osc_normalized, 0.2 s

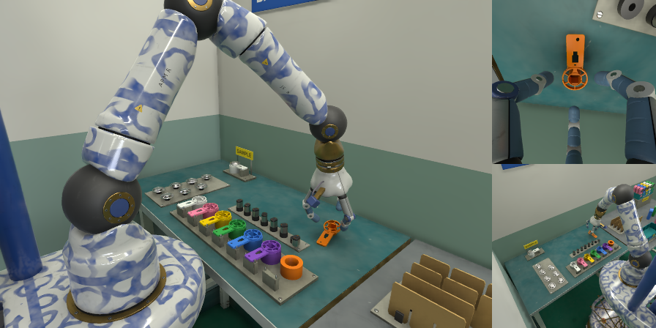R 540 -104 56, 29 5 -96, 29 95 14, 63, tips 0 -39 146, 34 20 146, -34 20 147. Base. Camera -41 -468 416, 61 73 -32, 77 -64 -1

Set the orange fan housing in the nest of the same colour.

[0.002, 0.005, -0.035, 0.006, -0.006, 0.002, 0.13, 0.000, 0.006, 0.000, -0.009, -0.004, 0.000, 0.009, -0.007, 0.000, 0.000, 0.000, 0.000]
